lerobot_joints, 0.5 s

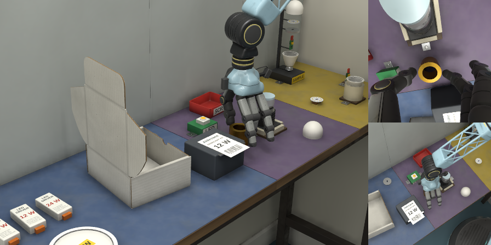R joints 42 38 57 124 -48 44 -94, 580 35 58, -1 0 -100, -78 63 0, 63, tips 0 -44 176, 30 101 173, 0 42 178, -30 101 173. Torso joints 479. Camera 198 1558 820, 31 -85 -44, -94 -34 1
{"j1.pos": 42.2, "j2.pos": 38.0, "j3.pos": 56.9, "j4.pos": 124.3, "j5.pos": -47.8, "j6.pos": 43.9, "j7.pos": -94.5, "grip.pos": 41, "thumb_x.pos": 0.0, "thumb_y.pos": -43.9, "thumb_z.pos": 175.9, "index_x.pos": 30.3, "index_y.pos": 101.4, "index_z.pos": 172.9, "middle_x.pos": 0.0, "middle_y.pos": 42.2, "middle_z.pos": 178.3, "ring_x.pos": -30.3, "ring_y.pos": 101.5, "ring_z.pos": 173.1, "t1.pos": 478.9}

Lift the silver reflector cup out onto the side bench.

{"j1.pos": 50.9, "j2.pos": 25.9, "j3.pos": 60.1, "j4.pos": 124.6, "j5.pos": -31.4, "j6.pos": 46.3, "j7.pos": -78.8, "grip.pos": 46, "thumb_x.pos": 0.0, "thumb_y.pos": -47.8, "thumb_z.pos": 175.9, "index_x.pos": 30.3, "index_y.pos": 123.8, "index_z.pos": 157.7, "middle_x.pos": 0.0, "middle_y.pos": 45.7, "middle_z.pos": 178.3, "ring_x.pos": -30.3, "ring_y.pos": 124.5, "ring_z.pos": 157.5, "t1.pos": 478.0}
